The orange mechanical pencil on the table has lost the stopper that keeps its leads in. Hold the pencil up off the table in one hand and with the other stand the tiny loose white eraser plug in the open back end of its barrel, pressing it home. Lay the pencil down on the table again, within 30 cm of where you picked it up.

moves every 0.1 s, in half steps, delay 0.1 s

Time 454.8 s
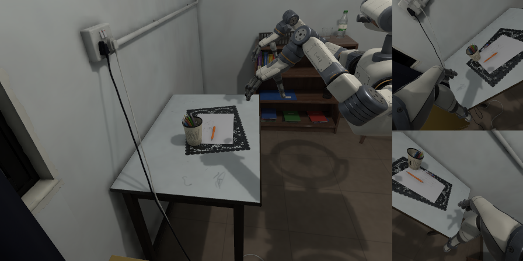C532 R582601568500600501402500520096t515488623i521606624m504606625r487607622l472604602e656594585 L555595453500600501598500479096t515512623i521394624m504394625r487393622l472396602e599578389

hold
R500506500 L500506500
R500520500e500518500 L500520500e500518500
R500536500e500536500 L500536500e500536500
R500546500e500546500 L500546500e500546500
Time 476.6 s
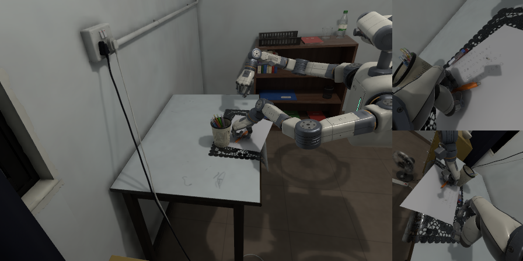C532 R556643553497600502442500418007t518532606i518562608m506544574r490540566l478539560e631616574 L541671499500600500591500458003t518467606i518442608m506456574r490460566l478461560e585620423

Lt500499499i500502499m500500499
Lt501496497i501505497m500500497r500500497l501500498
Lt501495497
Lm500500497r500500497l501500497
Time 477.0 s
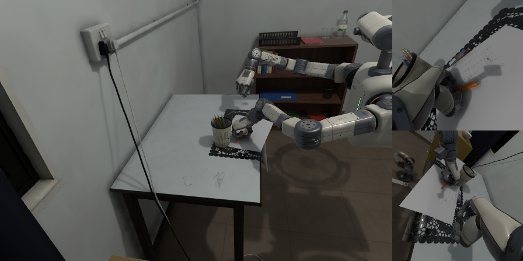C532 R556643553497600502442500418007t518532606i518562608m506544574r490540566l478539560e631616574 L541671499500600500591500458001t518466606i519444608m506456573r490460565l479461559e585620423

Lt500496499m500500497r500500497l501500497
Lm500500497r500500497
Lm500500497r500500497l500500498
Li500505498m500500497r500500497l500500498
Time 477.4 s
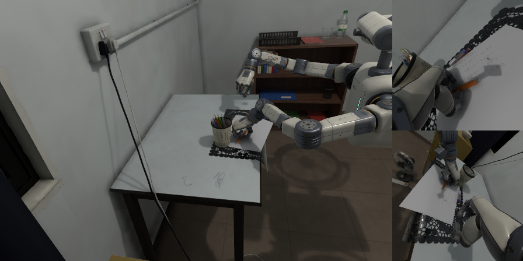C532 R556643553497600502442500418007t518532606i518562608m506544574r490540566l478539560e631616574 L541672499500600500591500458000t518466606i519444608m506456569r490460561l479461555e585620423

hold
Lm500500497r500499498l500499498
hold
L499496498
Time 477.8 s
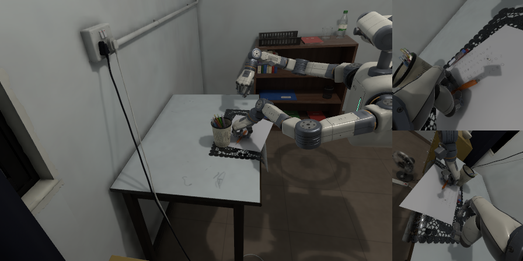C532 R556643553497600502442500418007t518532606i518562608m506544574r490540566l478539560e631616574 L541671499500600500591500458000t518466606i519445608m506456565r491460558l479460553e585620423

L499492498t500495498m500499499r499499499l500499499
L500484500
L500478500e499482496
L498470501r500498499
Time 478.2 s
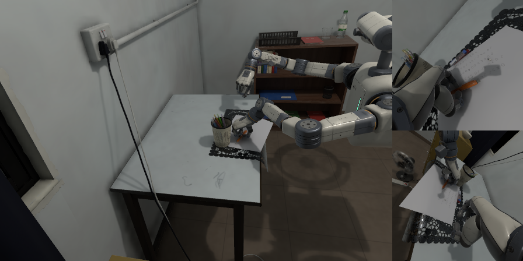C532 R556643553497600502442500418007t518532606i518562608m506544574r490540566l478539560e631616574 L541669499500600500591500458001t518466606i519445608m506455564r490459557l478459552e585618422

L498468501
L501480502
hold
hold
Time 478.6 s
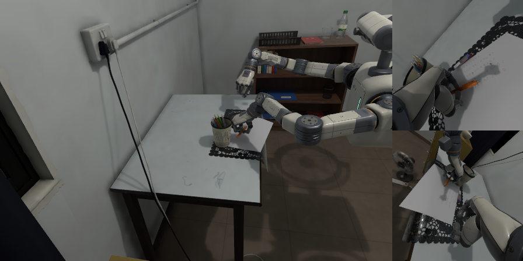C532 R556643553497600502442500418007t518532606i518562608m506544574r490540566l478539560e631616574 L541664499500600500591500458001t518466606i519445608m506455564r490457557l478459552e584616422

L500500500
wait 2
L509480495502500499500t501492497i502508496r500500501
L518460492506500498500t501488494i502511493
L527442486515498495500i502512493r500500499l500499500
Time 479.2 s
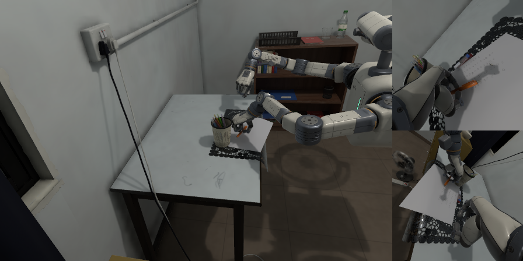C532 R556643553497600502442500418007t518532606i518562608m506544574r490540566l478539560e631616574 L542663499500600500591500458000t518465606i519445608m506455564r490457557l478459552e584615422

L534436482523496492500t501488494m500500499
L534444482528496490500l500499499
L529458486530496490500
L525470487530496488500
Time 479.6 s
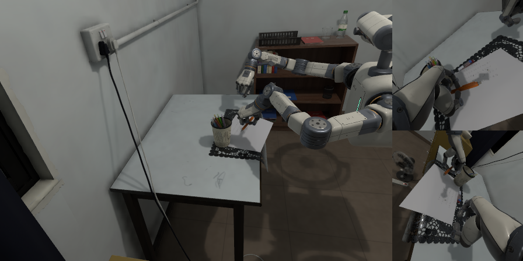C532 R556643553497600502442499418007t518532606i518562608m506544574r490540566l478539560e631616574 L549650496504599516592502460000t517465606i521446608m506455563r490457556l478458551e586613412

L524474490530496490500e517506452
L522480490530496490500
L520484491530498490500
L518486492530498490500t503488493
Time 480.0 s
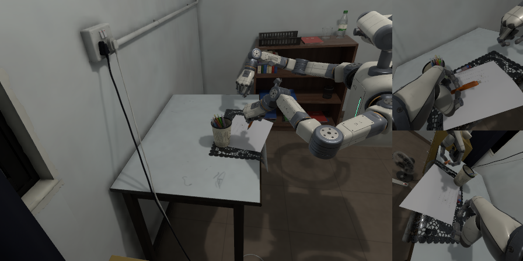C532 R556643553497600502442499418007t518532606i518562608m506544574r490540566l478539560e631616574 L554644494511592538593504464000t517465606i521445608m506455563r490457556l478458551e590615401

L518488492530496490500
L517490494530496490500
L517492494530496490500
L518492496530496490500
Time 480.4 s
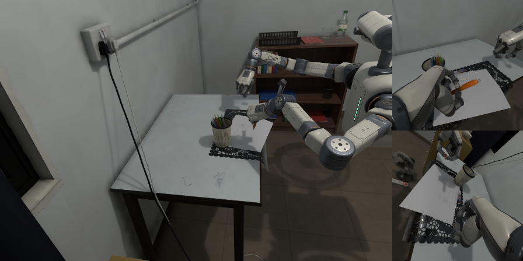C532 R556643553497600502442500418007t518532606i518562608m506544574r490540566l478539560e631616574 L559640493517578560594504468000t518465606i521445608m506455563r490457556l478458551e596621391

L518492496532496489500
L516494497530496490500
R499500498502498499500 L516496497530496490500
R492506488502494499500 L517496500530498490500
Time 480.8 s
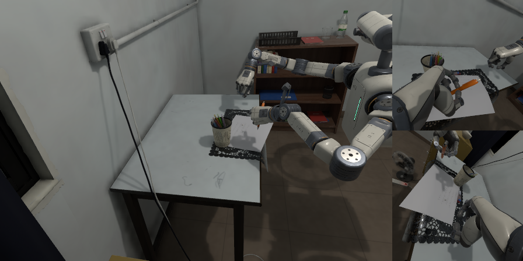C532 R556643553497600502442500418007t518532606i518562608m506544574r490540566l478539560e631616574 L562638493520563575596504471000t518465606i521445608m506455563r490457556l478458551e600624387

R482514472500490500500 L517496500530498490500
R472524457500486500500 L518496502530496490500
R466530444500482500500 L518496502530496490500
R462536439500482500500 L517498505530496490500
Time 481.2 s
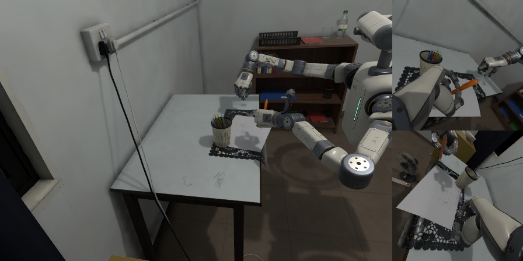C532 R552646548497600502448500414007t518532606i518562608m506544574r490540566l478539560e626617570 L566636494522543588597503474000t518465606i521445608m506455563r490457556l478458551e605629383

R462538439500482500500 L516496509530496490500
R464542440500482500500 L519494512530496490500
R467544442501484502500 L520492516530496490500
R474546450501488502500 L518490521528496490500
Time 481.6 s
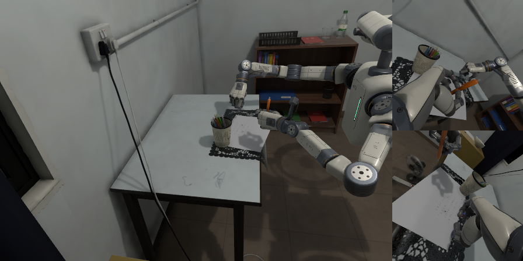C532 R545654535497600501461500408007t518532606i518562608m506544574r490540566l478539560e617619560 L570634496522520595597501478000t518465606i521445608m506455563r490457556l478458551e610637383

R479544459501492502500 L517488526525498491500
R488534472500496500500 L514484527517498494500
R494524483500498500500 L509484525509498497500
L505492515
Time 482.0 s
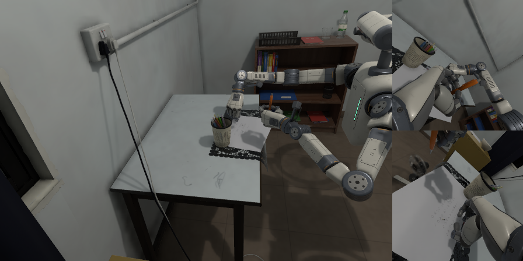C532 R540663525497600501467500406007t518532606i518562608m506544574r490540566l478539560e612621552 L573631501521502598598499479000t518465606i521445608m506455563r490457556l478458551e613649389

L501498504
hold
R500500500
Lt503488494i500512492
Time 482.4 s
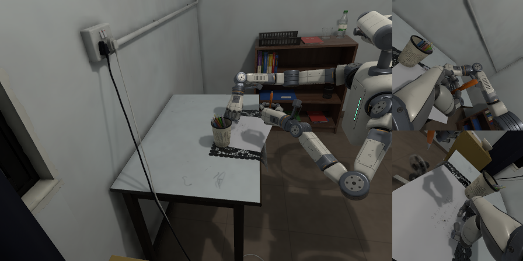C532 R540664525497600501467500406007t518532606i518562608m506544574r490540566l478539560e612622551 L574629502520500598598498480000t518465606i521445608m506455563r490457556l478458551e613652391

hold
R502500499500498500500
R513500500499496498500
R525500500499492496500
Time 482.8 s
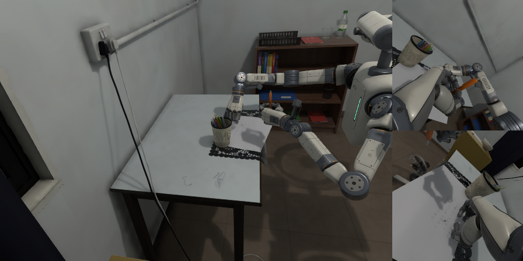C532 R541664524497600501469500405007t518532606i518562608m506544574r490540566l478539560e612622552 L574629502520500598598498480000t520465606i520445608m506455563r490457556l478458551e613651391

R532500500499490496500
R531500498498490494500
R519500500499494496500
hold
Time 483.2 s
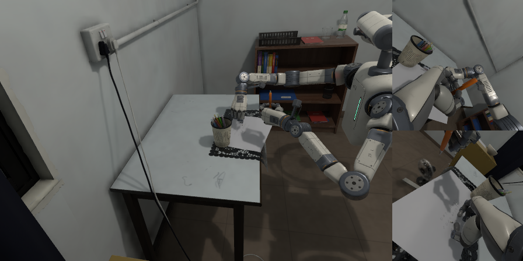C532 R547664524500600500475500403007t518532606i518562608m506544574r490540566l478539560e615624555 L574629502520500598598498480000t520465606i520445608m506455563r490457556l478458551e613651391

hold
R500500500
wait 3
R500510500
R500522500
R501528502500502500500
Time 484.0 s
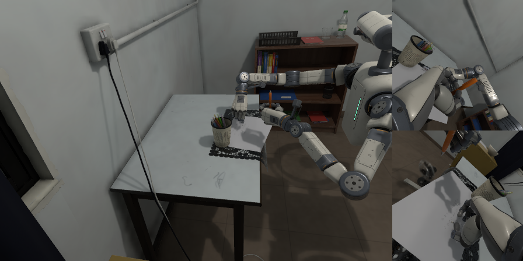C532 R547666524500600500475500403007t518532606i518562608m506544574r490540566l478539560e615625555 L574629502520500598598498480000t520465606i519445608m506455563r490457556l478458551e613651391

R501524502
R500520500
R500516500
R500512500
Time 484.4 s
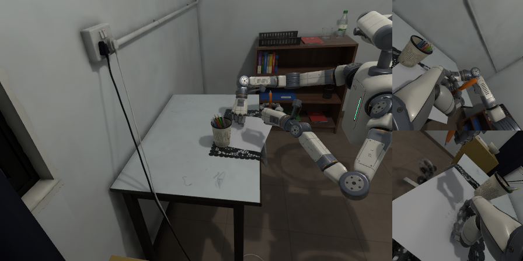C532 R547671525500600500474500403007t518532606i518562608m506544574r490540566l478539560e615628555 L574629502520500598598498480000t520465606i519445608m506455563r490457556l478458551e613651391

R500510500
R500508500e499496503
hold
Ri500501501 Lt501488494
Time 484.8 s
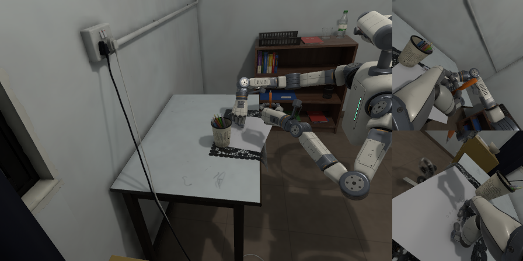C532 R547672524500600499474499403007t518532606i518562607m506544574r490540566l478539560e615627555 L574629502520500598598498480000t520465606i519445608m506455563r490457556l478458551e613651391

hold
hold
Rt500499501
Ri499501502
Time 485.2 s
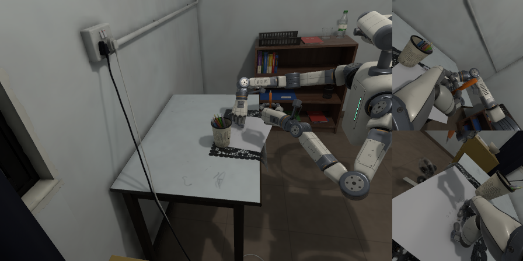C532 R547672524500600499474499403007t518532606i518562607m506544574r490540566l478539560e615627555 L574629502520500598598498480000t520465606i519445608m506455563r490457556l478458551e613652391

R500504500
R500498500
R499498498
R499500496
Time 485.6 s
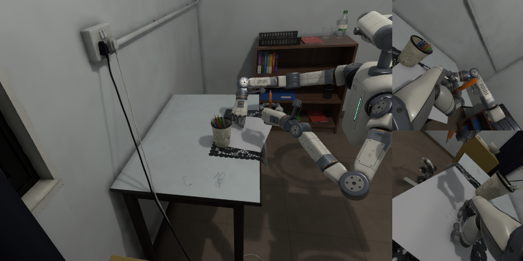C532 R547671524500600500474500403008t518531607i518562608m506544574r490540566l478539560e615627555 L574629502520500598598498480000t520465606i519445608m506455563r490457556l478458551e613652391

hold
R499504498t500501499
hold
hold
hold
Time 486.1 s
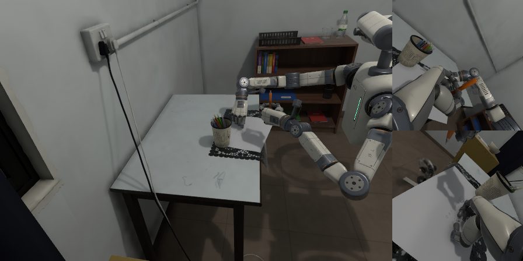C532 R547672524500600500474500403007t518531606i518562608m506544574r490540566l478539560e615627555 L574629502520500598598498480000t520465606i519445608m506455563r490457556l478458551e613652391

Rt500505500i501495500
Lt500488494
Ri501495500
Ri501495500
Rt500501500i500495500
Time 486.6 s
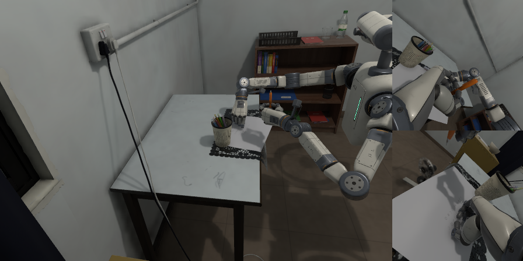C532 R547672524500600500474500403000t518536606i519557608m506544574r490540566l478539560e615627555 L574629502520500598598498480000t519465606i519445608m506455563r490457556l478458551e613652391

Rt500501500i500495500
Rt500496500i500495500
Rt500496500i501496499
Ri501496499
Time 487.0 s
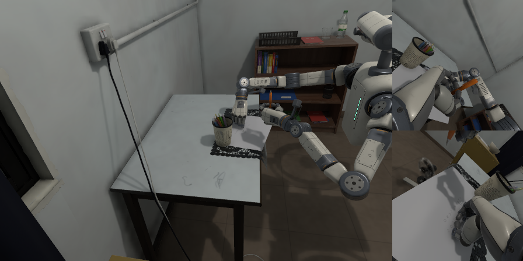C532 R547672524500600500474500403000t518535606i519552608m506543574r490540566l478539560e615627555 L574629502520500598598498480000t519465606i519445608m506455563r490457556l478458551e613652391

Rt500501500i500500499r500500499
Rm500500498l501500499
Rr500501498l501500498
Rt500501500i500500501m500500498
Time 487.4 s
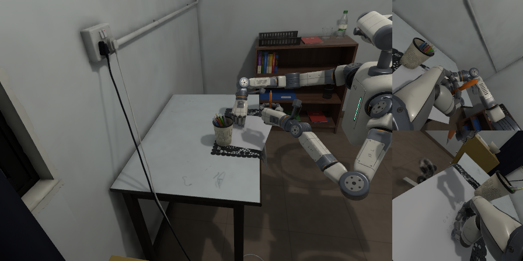C532 R547672524500600500474500403000t518535606i519551607m506544573r490540565l479539559e615627555 L574629502520500598598498480000t519465606i519445608m506455563r490457556l478458551e613652391

Rt500502499i500498500m500500498r500501498
Rt500504498i500497499m500500497r500500497l500501498
R500500500t500505498i500496498m500500497l500500497
R500498500i501496498m500500497r500500497l501500498
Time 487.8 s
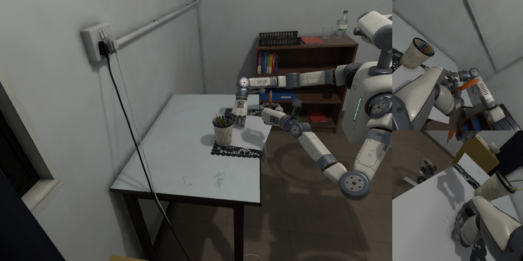C532 R547672524500600500474500403000t518535606i519550607m506544570r490541563l479540557e615627555 L574629502520500598598498480000t519465606i519445608m506455563r490457556l478458551e613652391

Rm500500497r500500497l501501498
Rm500500497l501501498
Rm500500497r500501497l500500498
Rm500500497l500500498
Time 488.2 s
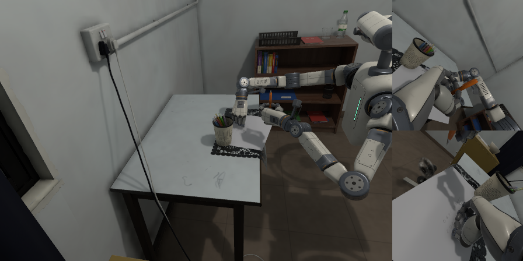C532 R547672524500600500474500403000t518536606i520550607m506544567r490541560l479540554e615627555 L574629502520500598598498480000t519465606i519445608m506455563r490457556l478458551e613652391

hold
hold
R500496500m500501499r499501499l500501499 L501500502502500499500
R500490500 L501502502
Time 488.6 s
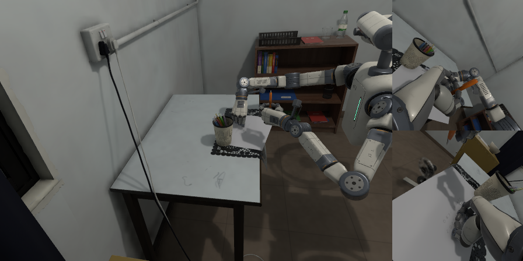C532 R547672524500600500474500403000t518536606i520550607m506544564r490542558l479540552e615627555 L574629502520500598598498480000t519465606i519445608m506455563r490457556l478458551e613652391

R500482500 L500502500503500497500
R500478500 L500504500504500494500
R498472501 L500504500506500494500
R498472501 L500504500506500494500
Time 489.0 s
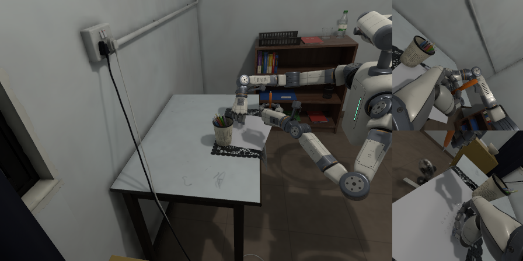C532 R547667524500600500474500403000t518536606i520550607m506545564r490542557l478541552e615625555 L574630502520496598598496480000t519465606i519445608m506455563r490457556l478458551e615653392

R499482498 L500502500506500494500
L500502500504500494500
L500502500503500497500
hold
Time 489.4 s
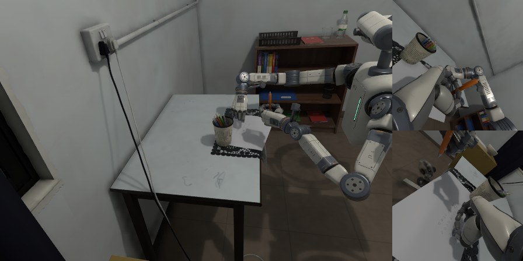C532 R547664524500600500474500403000t518536606i520550607m506545564r490542557l478541552e615624555 L574630502520492598598493480000t519465606i519445608m506455563r490457556l478458551e615654392

hold
hold
R512480504499500498500
R522456509496500495500
R532432512489504487500
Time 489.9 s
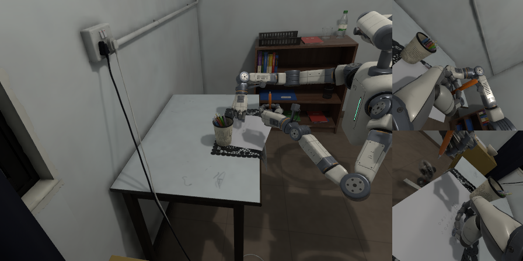C532 R548663524501600500474500403000t518536606i520550607m506545564r490542557l478541552e615624556 L574630502520491598598493479000t519465606i519445608m506455563r490457556l478458551e616655392

R537422510481508477500t500505498
R537426508478508472500
R532434506477510470500 Lt500489494
R526444502477510470500
